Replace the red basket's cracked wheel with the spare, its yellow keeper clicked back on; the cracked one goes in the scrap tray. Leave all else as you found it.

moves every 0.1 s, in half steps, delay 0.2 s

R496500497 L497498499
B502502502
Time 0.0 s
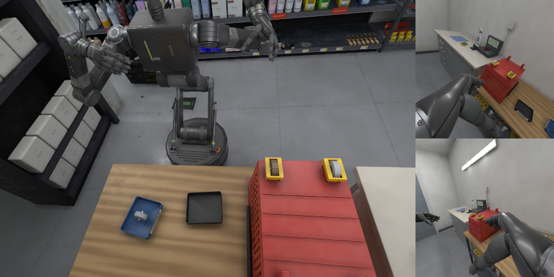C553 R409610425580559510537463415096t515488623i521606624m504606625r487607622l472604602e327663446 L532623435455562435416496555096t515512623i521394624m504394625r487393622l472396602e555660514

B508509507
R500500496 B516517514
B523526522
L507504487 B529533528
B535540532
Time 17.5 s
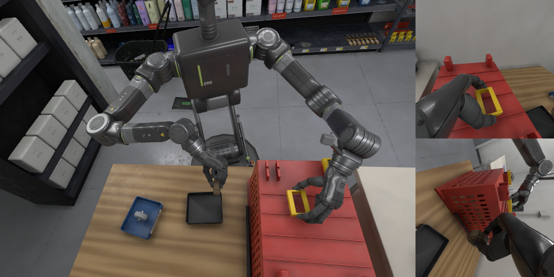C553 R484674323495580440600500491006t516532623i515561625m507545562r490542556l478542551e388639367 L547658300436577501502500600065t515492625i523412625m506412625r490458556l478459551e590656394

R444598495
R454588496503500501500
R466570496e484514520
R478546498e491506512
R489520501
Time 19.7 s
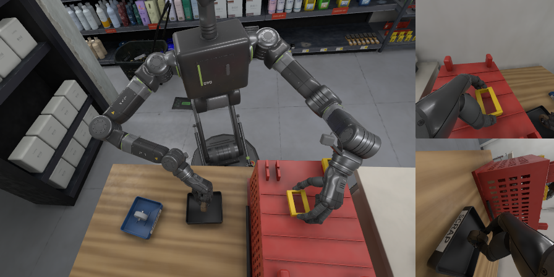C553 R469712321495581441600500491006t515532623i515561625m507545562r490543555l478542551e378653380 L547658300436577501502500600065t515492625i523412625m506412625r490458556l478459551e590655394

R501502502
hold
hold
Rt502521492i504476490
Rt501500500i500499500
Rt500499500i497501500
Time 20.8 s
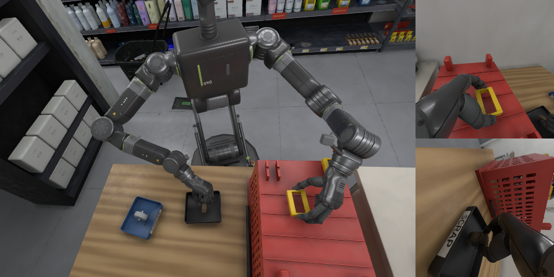C553 R469715321495581441600500491010t513529623i516563625m507545562r490543555l478542551e379655380 L547658300436577501502500600065t515492625i523412625m506412625r490458556l478459551e590655394

Rt503493501i500505500m500499508r500498507l500499503
Rt501498501m500499507r500499504l501498504
R499482503t499501500m500500506r500500502
R500458504t499502500m500500502r500500502l501499503
R492436502500512500500m499501502
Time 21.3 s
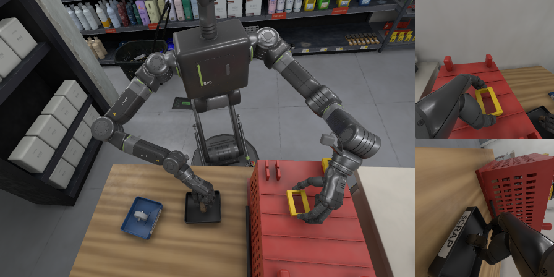C553 R469715321495581442600500491022t516520624i515571625m507543570r490541562l478540555e379655380 L547658300436577501502500600065t515492625i523412625m506412625r490458556l478459551e590655394

R477426499500530500500t500501500r500500502l500500502
R460432495500544500500r500500502l500500502
R450446493500550500500m500500501
R444460490500554500500e494492501
R440468488500554500500
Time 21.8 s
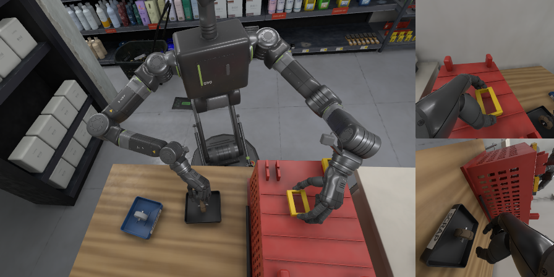C553 R464701320485581443597500474020t515522624i515571625m506544574r490541565l479539559e376652381 L547658300436577501502500600065t515492625i523412625m506412625r490458556l478459551e590655394

R438474487500554500500
R434480489500554500500
R431486488499556503500
R429492487499556503500
R430496486501554502500
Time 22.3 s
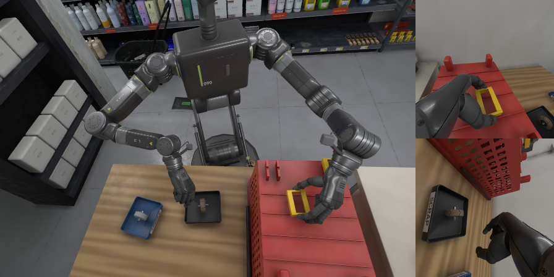C553 R448694317462582457574499433020t515522624i515571625m506543574r490541566l479539559e375650382 L547658300436577501502500600065t515492625i523412625m506412625r490458556l478459551e590656394

R429500487501554502500
R430502486501554502500
R429506485500554500500e509502492
R430510486500554500500e509504492
R430514486499554503500e514504488
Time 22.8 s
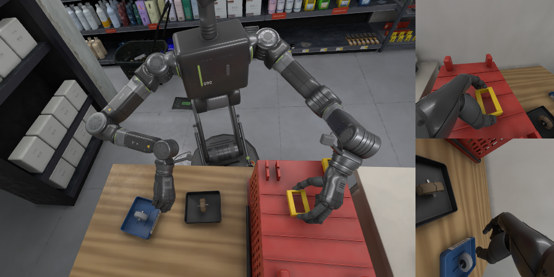C553 R429693315445581480534500406020t515522624i515571625m506543574r490541566l479539559e376652381 L547658300436577501502500600065t515492625i523412625m506412625r490458556l478459551e590656394

R433520487499554503500
R435522486501552502500
R443524488500546500500
R454520491500538500500
R470512496498524501500
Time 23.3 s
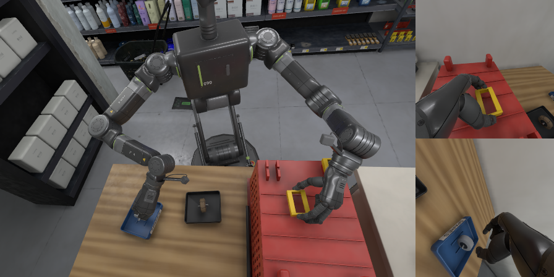C553 R412698311442581507488500401020t515522624i515571625m506543574r490541566l479539559e379653379 L547658300436577501502500600065t515492625i523412625m506412625r490458556l478459551e590656394

hold
hold
R501498502501500502500
hold
R501498502500500500500
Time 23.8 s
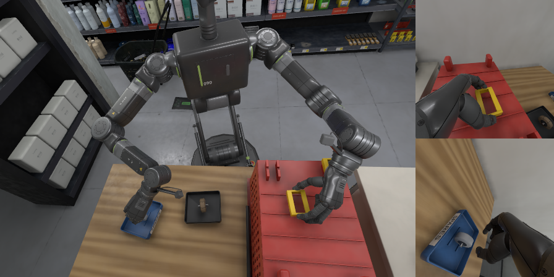C553 R405701310445581518469500405020t515522624i515571625m506543574r490541566l479539559e380655378 L547658300436577501502500600065t515492625i523412625m506412625r490458556l478459551e590656394

Lt503451486i500526497m499525495r499499500l500499500
R499500503t500498500i500502500
R496514505
R492530507
R491542508500502500500
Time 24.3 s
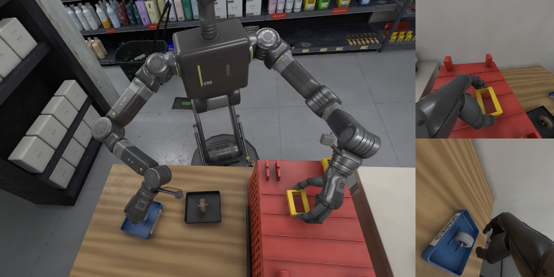C553 R405702310445581518469500405021t515522624i515572626m506543574r490541566l479539559e380655378 L547658300436577501502500600065t514492625i525412625m506412625r489457556l478458551e590656394

R489546509
R491540508
R492530507
R496516505
hold
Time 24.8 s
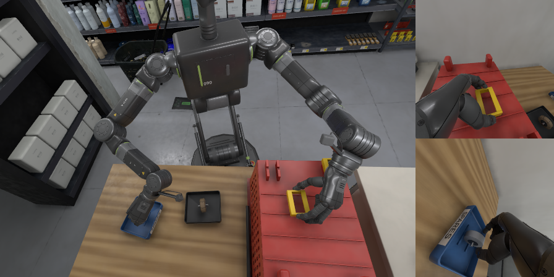C553 R402712312445581519468500405023t515521624i515573626m506543574r490541566l479539559e380658380 L547658300436577501502500600065t514492624i525412625m506412625r489457556l478458551e590656394

hold
Lt505451486i498526497
hold
Rt500505500i500495500
hold
Rt500505500i500495500
Rt500504500i500494500
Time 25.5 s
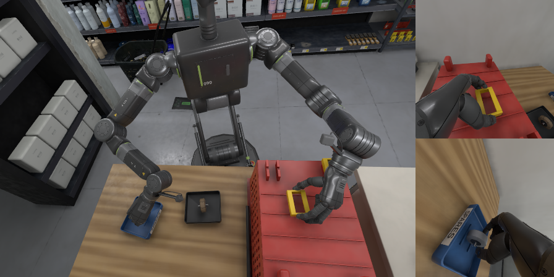C553 R402714312445581519468500405020t515523624i515571626m506543574r490541566l479539559e380659381 L547658300436577501502500600065t514492625i525412625m506412625r489457556l478458551e590656394

Rt500504500
Rt500504500i500494500
Rt500504500i500494500
Rt500504500i500494500
Rt500507498i501491497 Lt506451486i498526497
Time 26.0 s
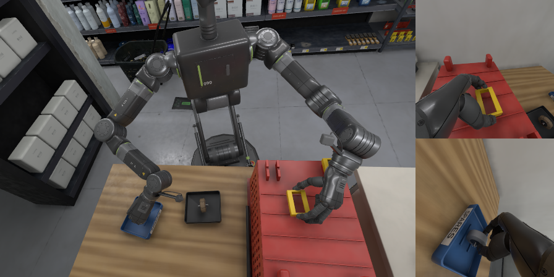C553 R402714312445581519468500405010t515529624i516564626m506543574r490541566l479539559e380659381 L547658300436577501502500600065t514492625i525412625m506412625r489457556l478458551e590656394

Rt502524491i504476489m500500497r500500498l500500498
Rt505539481i508463479r500500497l501500497
Rt506543477i509461476m500500497
R501486502t506543477i509460476m500500497r500500497l501501497
R501466502i509460475m500500497r500500497
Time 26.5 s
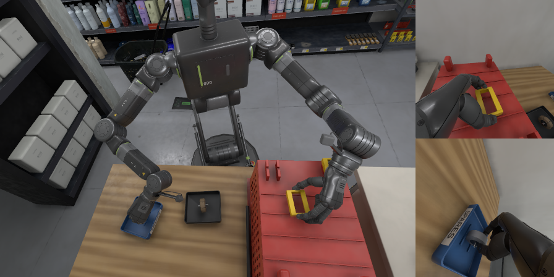C553 R402714312445581519468500405006t515531624i516560625m506544572r490541563l479539557e380659381 L547658300436577501502500600065t516492625i524412625m505412625r489457556l478458551e590656394

R508440502498496501500i509459475m500500497l500500498
R523420503498486501500t505541478m500500497r500500497l500500498e490468494
R542410506500476500500e492464491
R561408511501468502500m500500497r500501497l500501498
R577414514499464503500
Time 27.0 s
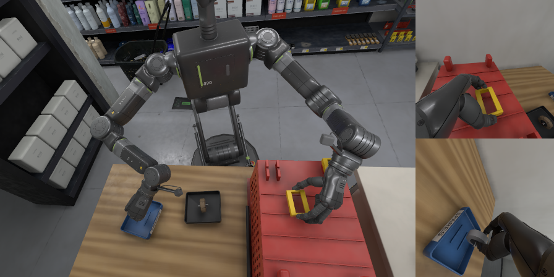C553 R404702312443581514474499403005t515532624i516561625m506544568r490541559l479540554e378656380 L546658300436577501502500600065t516492625i524412625m505412625r489457556l478458551e590656394

R587420516499462503500m500500497l500501498
R591426515499462503500r499501499l500501499
R592430517500460500500 Lt503451486
R595434518500460500500m500501499r499501499e528478468
R595436518498460501500
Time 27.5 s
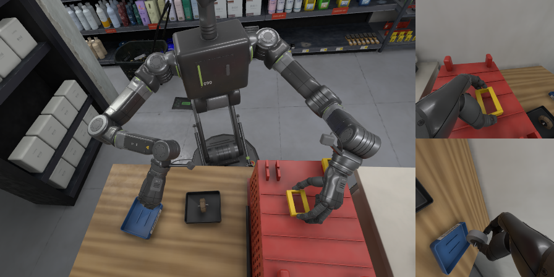C553 R425682315440580495507499400005t515532624i516561625m506544564r490542557l478541551e380650376 L547658300436577501502500600065t516492625i524412625m505412625r489457556l478458551e590656394

R598438519499462503500
R598440519499462503500
R599440518500462500500
R599442518500462500500
R600446519498462501500
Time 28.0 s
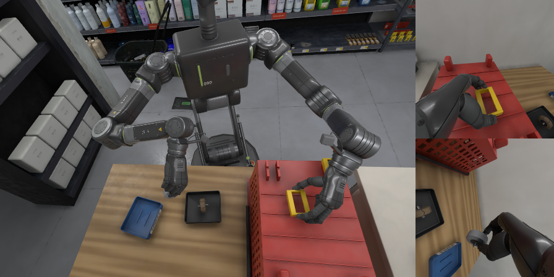C553 R449666318444579474540498408006t515532624i516561625m506545563r490542556l478541551e390645367 L547658300436577501502500600065t516492625i524412625m505412625r489457556l478458551e590656394

R600448519498462501500e558474468
R600450519500462500500 Lt502451486m500525495
R601450517500462500500
R602454518498462501500
R602458518498460501500
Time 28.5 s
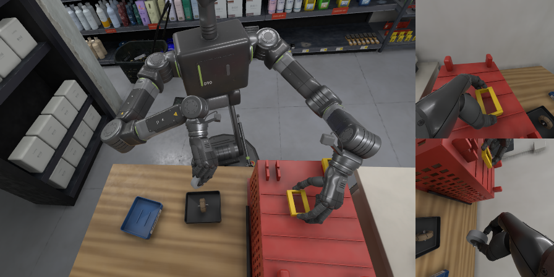C553 R475653322455578457568499427006t515532624i516561625m506545563r490542556l478541551e405640359 L547658300436577501502500600065t515492625i524412625m506412626r489457556l478458551e590656394

R602462518498460501500
R604464517498458501500
R604468517498460501500e560478489
R606476516500460500500
R608486517500460500500
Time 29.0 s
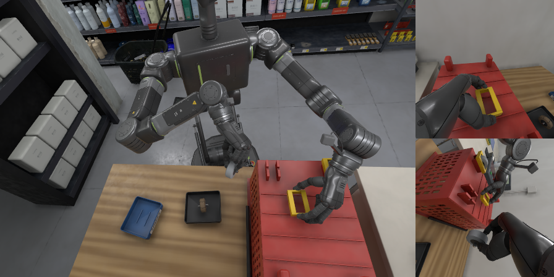C553 R500644325469577444587500452006t515532624i516561625m506545563r490542556l478541551e422634354 L547658300436577501502500600065t514492625i524412625m506412626r489457556l478458551e590656394

R607496515500460500500
R593506514497466499500
R573512512497472499500
R545512507499482498500
R518504504
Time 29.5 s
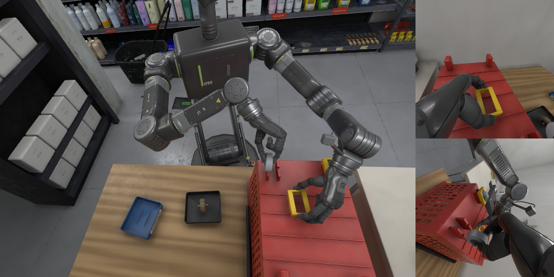C553 R530642329490576436599501485006t515532624i516561625m506545563r490542556l478541551e438632353 L547658300436577501502500600065t514492625i524412625m506412626r489457556l478458551e590656394

R501500502
R497498502 Lt505451486m499525494
hold
hold
hold
hold
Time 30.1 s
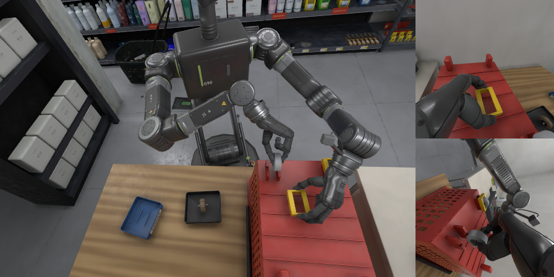C553 R534644329494576436600500491006t515532624i516561625m506545563r490542556l478541551e441633353 L547658300436577501502500600065t515492625i524412625m506412625r489457556l478458551e590656394

R495498503
hold
R494498501
hold
R497498502
hold
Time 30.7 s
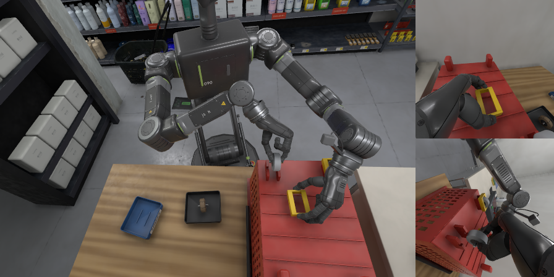C553 R534644329494576436600500491006t515532624i516561625m506545563r490542556l478541551e441634353 L547658300436577501502500600065t515492625i524412625m506412625r489457556l478458551e590656394

R497508502500498500500
R496528500
R496540500499498498500
R496538500
R497530502
R497524502
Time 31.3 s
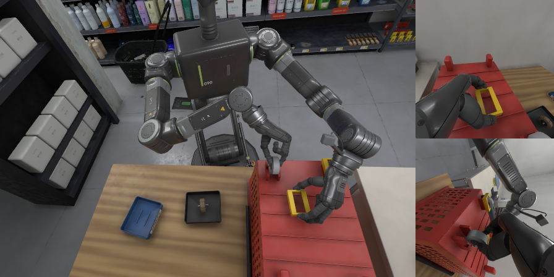C553 R534650329495576436600500492006t515532624i516561625m506545563r490542556l478541551e439637353 L547658300436577501502500600065t515492625i524412625m506412625r489457556l478458551e590656394

R499518503 Lt506451486i497527497
hold
hold
R498500501
hold
